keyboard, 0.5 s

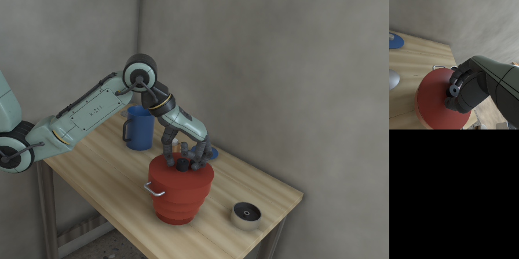R 31 422 680, 0 100 0, 99 0 13, 42, tips 20 25 148, 31 86 150, 8 87 150, -14 48 76. Base. Camera 589, 6 43 90, 99 -14 0

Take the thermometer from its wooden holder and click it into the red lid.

> a1 r17 w1 z11 thumb 0 -6 0 index -1 7 0 middle 0 5 0 ring 0 0 1
